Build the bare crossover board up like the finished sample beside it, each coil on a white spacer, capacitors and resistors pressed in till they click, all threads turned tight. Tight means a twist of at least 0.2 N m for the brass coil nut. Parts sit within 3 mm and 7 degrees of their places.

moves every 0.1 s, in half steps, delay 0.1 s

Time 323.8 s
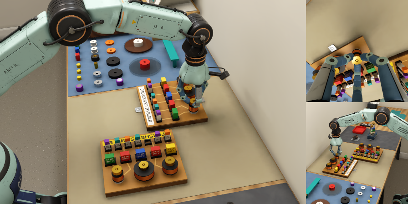C539 R522682479500600501420500440017t500483647i514509646m486510646e441597456

Rt500526485i476481481m524477480
Rt500522489i482485487m518481486
hold
R500498500500498500500t500512495i490492494m510491494
R500498500500494500500t500501500i499500500m501500500
R500500500500470500500t500498500i502501500m499501500
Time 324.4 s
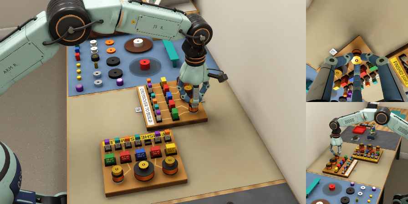C539 R522682479500600501415501447019t500482648i514509646m485509647e441597456

R500500500500430500500t500496499i503502499m497502499
R500500500500400500500t500494498i506502499m495503499
R500500502500392500500i506502500
R500500500500394500500t500498500i503501501m497501501
R500500500500392500500i501500501
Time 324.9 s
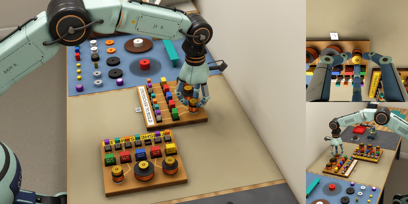C539 R521682480500600500475500403032t500475646i520512646m479512646e441597456

R500500500502390500500
R500502500502392500500
R500502498502394500500
R500500500500392500500
R500500500500392500500
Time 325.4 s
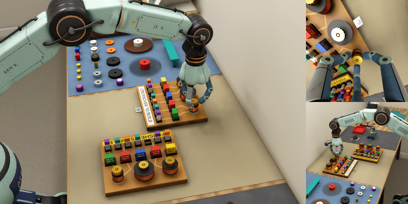C539 R521682479500600501569501427032t500476647i521512647m479512647e441597456

R500500500502390500500
R500500500502392500500
R500500500502390498500
R500500500502392500500
R500500500500392500500
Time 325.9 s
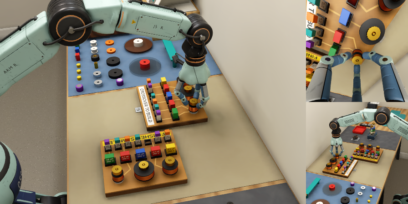C539 R521682479500600501598500522032t500476647i521512647m479512647e441597456

R500500500500392500500
R500500500500392500500
R500500500502392500500
R500500500502392500500
R500500500502392498500
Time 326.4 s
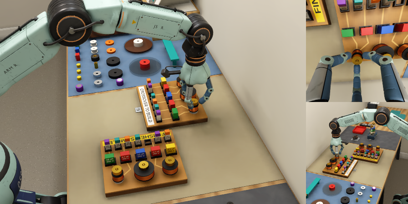C539 R521682479500600501532500595032t500476647i521512647m479512647e441597456

R500500500500394498500
R500500500500392500500
R500500500500390500500
R500500500502392500500
R500498500502392500500
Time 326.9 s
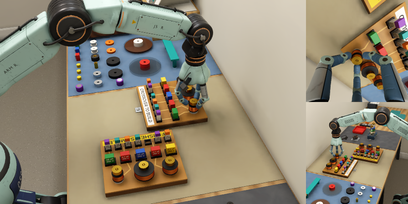C539 R521682479500600500437500577032t500476647i521512647m479512647e441597456

R500500500500390498500
R500500500500392498500
R500500500500416500500
R500500500500460500500
hold
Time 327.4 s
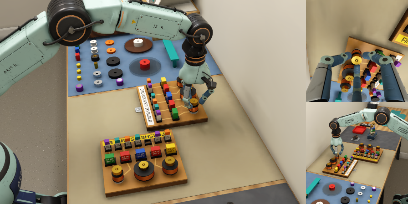C539 R521682479500600500400500500032t500476647i521512647m479512647e441597456

hold
Rt500506500i495497500m505497500
Ri491495500
Rt500506500i496497500m505497500
Rt500501500i498499500m506497500
Rt500506497i493496496m507496496
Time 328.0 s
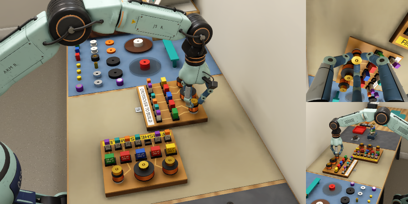C539 R521682479500600500400500499022t500480647i516509647m483510647e441597456

Rt500516492i481489488m518490488
R500500500500506500500t500520489i475486484m523487484
R500498500500544500500t500519490
R500498500500586500500i477487486
R500498500500604500500t500519490i476486484m523486485
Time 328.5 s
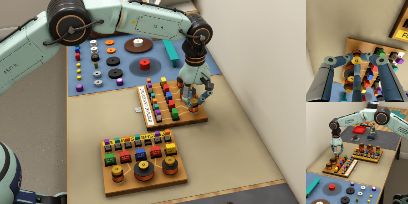C539 R521683479500600500402500522018t500483646i515508646m485509646e441597456

R500498500500608500500t500522488i473485481m526484482
R500498500500610502500t500524486i470484478m528482479
R500498500500610502500t500525485i468483476m529481477
R500498500498608500500
R500498500498610500500t500524486i469485477
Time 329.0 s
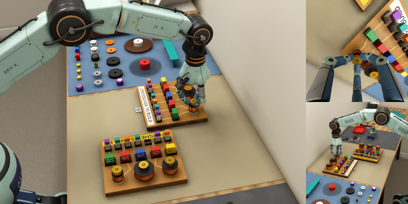C539 R521683479500600501468499595017t500483646i515506646m485509646e441597456

R500498500500606500500
R500498500500608500500
R500498500498610502500i468487477m529480477
R500498500498604502500
R500498498500588500500
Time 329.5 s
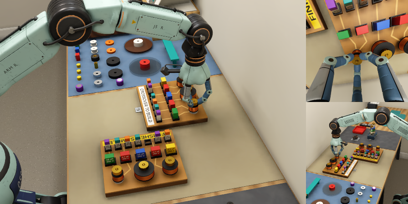C539 R521683480500600500564500577017t500483646i515506646m485509646e441597456

R500498498500566500500
R500498498500556500500i467488477
R500498498500554500500
R500496498500554500500
R500498498500556502500
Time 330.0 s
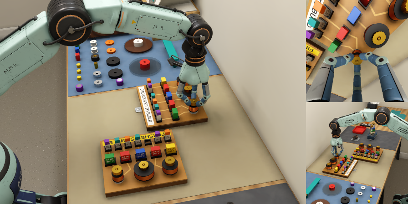C539 R521683480500600501596500527017t500483646i515506646m485509646e441597456

R498498498500556502500
R498496498498554500500
R498498498498554500500i466489477m529479476
R498498498500554500500
R498496498500554500500
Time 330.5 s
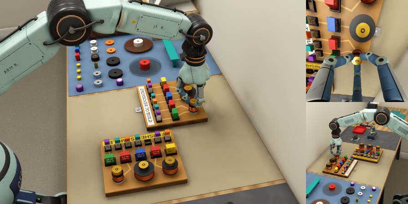C539 R522683480500600500597500476017t500484646i515506646m485510646e441597456

R498496498500552500500
R498498498500540502500
R498498498500526502500i465490476m528478476
R498496498500520500500
R498500500500494500500i465491476
